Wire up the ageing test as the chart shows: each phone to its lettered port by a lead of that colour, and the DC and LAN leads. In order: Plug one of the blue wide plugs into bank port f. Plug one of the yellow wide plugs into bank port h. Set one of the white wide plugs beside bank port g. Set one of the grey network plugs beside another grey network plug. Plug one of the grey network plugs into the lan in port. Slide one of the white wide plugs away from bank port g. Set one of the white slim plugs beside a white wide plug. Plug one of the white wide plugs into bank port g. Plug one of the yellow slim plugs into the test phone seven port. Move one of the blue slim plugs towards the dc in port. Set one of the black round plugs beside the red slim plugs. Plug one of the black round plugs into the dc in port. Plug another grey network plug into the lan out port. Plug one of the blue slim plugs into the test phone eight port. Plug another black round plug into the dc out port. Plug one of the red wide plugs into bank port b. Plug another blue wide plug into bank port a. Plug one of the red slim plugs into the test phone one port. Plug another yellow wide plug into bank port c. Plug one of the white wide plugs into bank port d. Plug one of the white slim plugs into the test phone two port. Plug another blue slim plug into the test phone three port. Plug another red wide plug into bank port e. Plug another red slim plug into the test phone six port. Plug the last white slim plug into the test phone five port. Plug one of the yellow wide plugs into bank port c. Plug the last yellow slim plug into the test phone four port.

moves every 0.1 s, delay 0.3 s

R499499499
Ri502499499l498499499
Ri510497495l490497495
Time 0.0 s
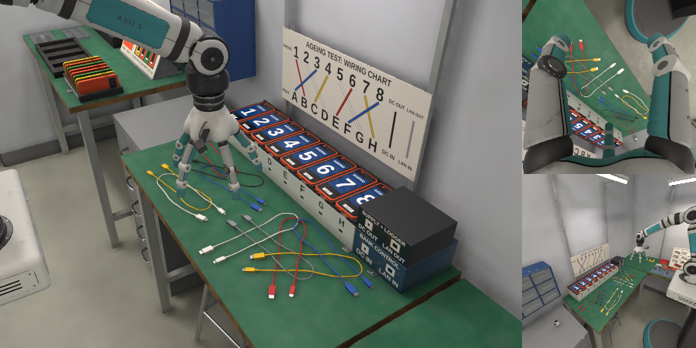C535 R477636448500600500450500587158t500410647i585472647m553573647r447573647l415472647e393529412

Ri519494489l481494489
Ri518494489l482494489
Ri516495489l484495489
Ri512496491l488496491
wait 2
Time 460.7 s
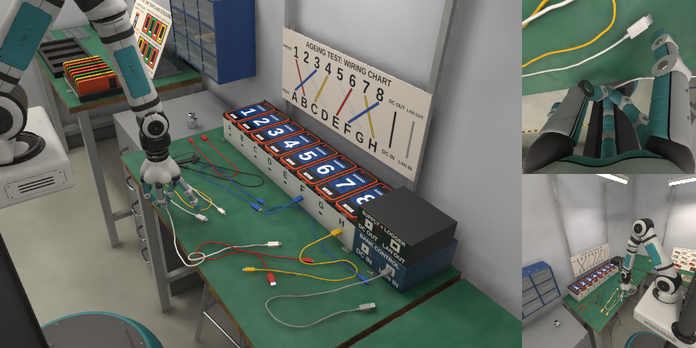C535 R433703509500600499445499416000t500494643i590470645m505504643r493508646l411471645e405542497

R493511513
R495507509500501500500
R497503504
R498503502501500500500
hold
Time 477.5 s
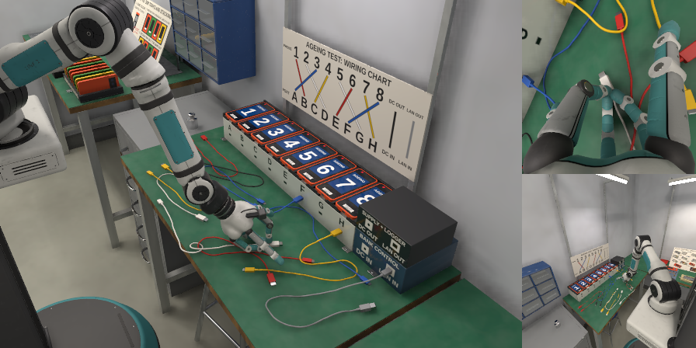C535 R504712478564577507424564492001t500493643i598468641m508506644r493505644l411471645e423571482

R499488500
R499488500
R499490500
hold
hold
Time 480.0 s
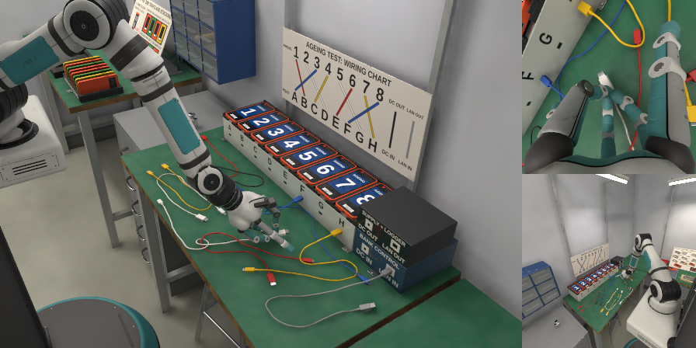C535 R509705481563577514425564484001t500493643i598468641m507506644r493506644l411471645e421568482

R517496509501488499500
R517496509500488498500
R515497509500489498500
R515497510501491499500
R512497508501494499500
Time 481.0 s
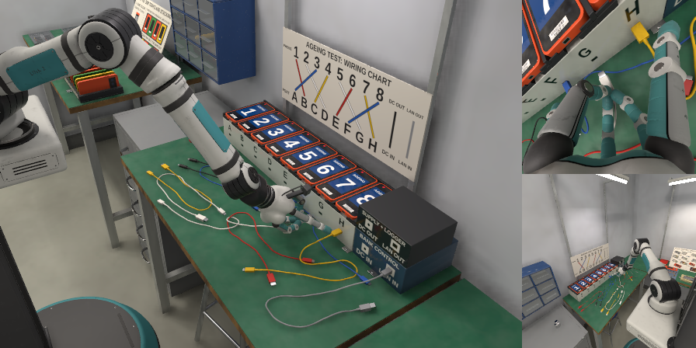C535 R525703491557574535436567461001t500493643i598468641m507507644r493506644l411471645e426578481

hold
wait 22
R501499501500499500500
R504499503500499501500
R507499505499498502500
R508499506
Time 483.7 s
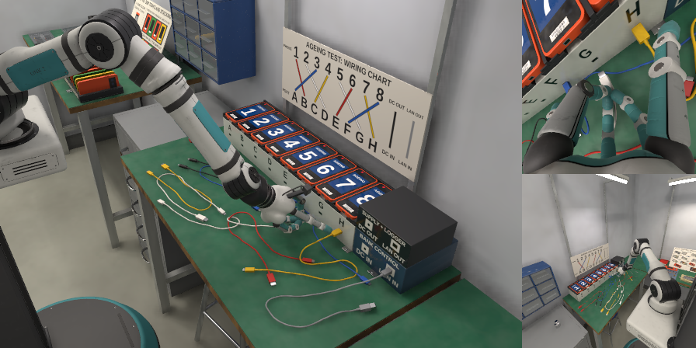C535 R525703491557574535437567461001t500493643i598468641m507507644r493506644l411471645e426578481

R507500505499499501500
R505500503499499501500
hold
R500498501
hold
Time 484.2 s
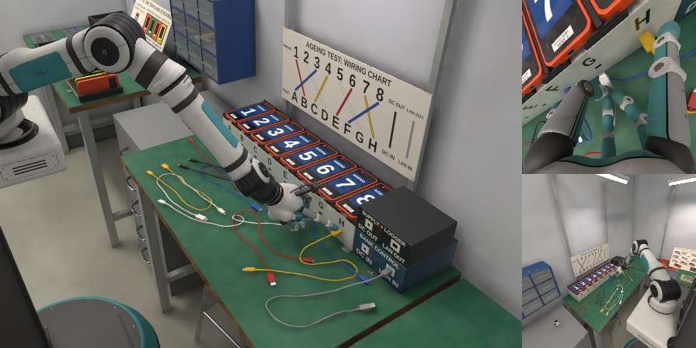C535 R529704493554576536436565459001t500493643i598468641m507507644r493506644l411471645e427580483

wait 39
R500498501
R502498502
R502498502
R502499502
R502500502
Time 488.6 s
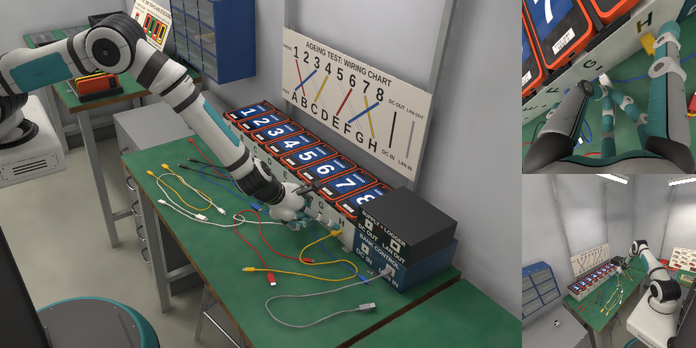C535 R530704494554577535436564458001t500493643i598468641m507507644r493506644l411471645e428581483

R501501502
R500501502
R500501502
R500501502
R501501502
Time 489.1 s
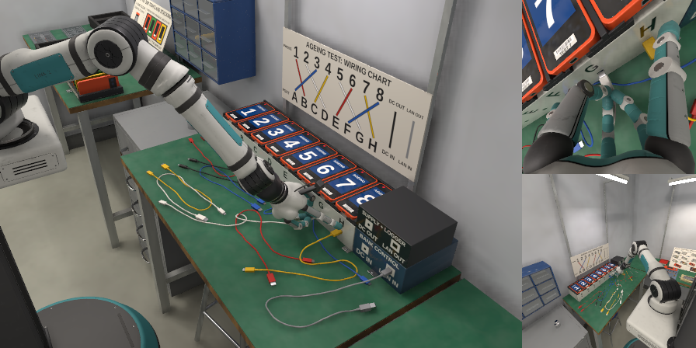C535 R532704494554577535436564458001t500493643i598468641m507507644r493506644l411471645e428582484

hold
R501499501
hold
hold
hold
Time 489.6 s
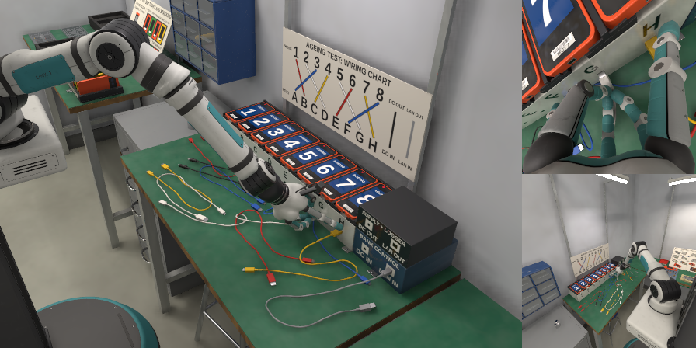C535 R532705495554577535436564458002t500493643i598468641m507507644r493506645l411471645e429583484

hold
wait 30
R499496500503500495500
R499494500506501491500
R499494499507502488500r504498498
R499494499507502488500m497497498
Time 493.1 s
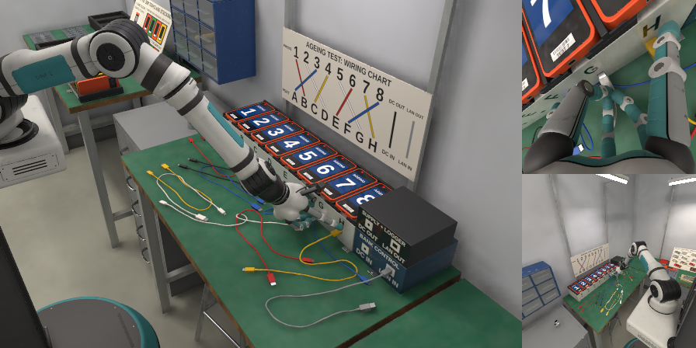C535 R533705495554577535436564458002t500494643i598468641m507508645r493507645l411471645e429584484

R500496499505501492500
hold
Rt500498501i503499498m498499499r503499499l499500500
R501499502501500499500i504499497l496499498
R501499502502500496500i505499496l494498497
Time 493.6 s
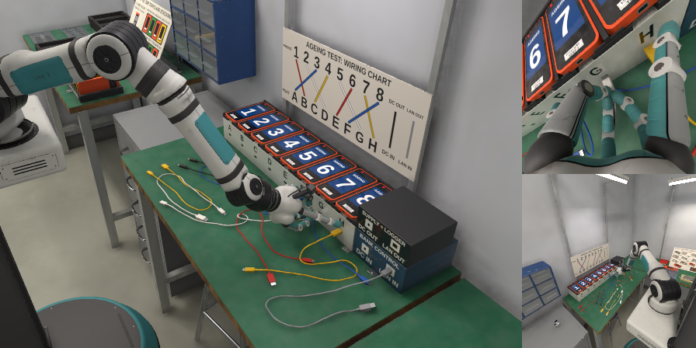C535 R532703495566562541447578467003t500494643i598468641m507508645r492507645l411471645e429584481

R502500502504500493500r503499499l494498497
R503501502506500490500i505499496
R504500503508500488500i505498496l497499498
R505500504508500487500
R507500504508500487500i505498496
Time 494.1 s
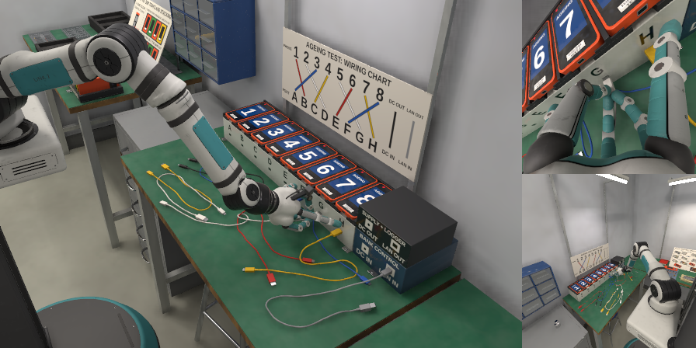C535 R532703495569559543450581469005t500492644i599468641m507509645r492508646l406470643e429585480

R508500505507500487500
R507499505506500489500
R508499505504500493500t500501500m497498499r503498499l501500501
R508498505t500502499i503499498r504497498l503501502
Rt500502499i502500499m496498499l505502503
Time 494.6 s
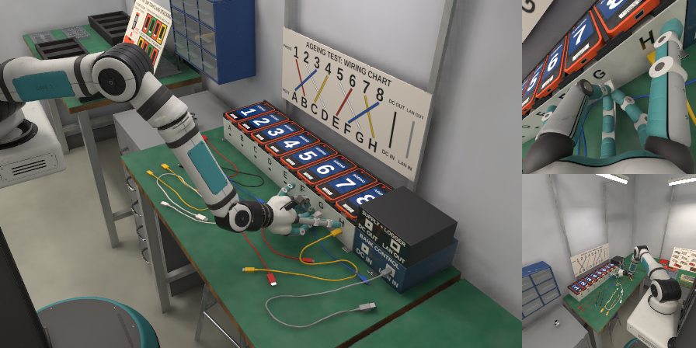C535 R533703495579536549469593482005t500492644i600467640m508508645r492508645l402468640e431595477

Ri501500499l505502503
Ri499500500l505501502
Ri499500501l504501502
Ri496501503
Ri495502503
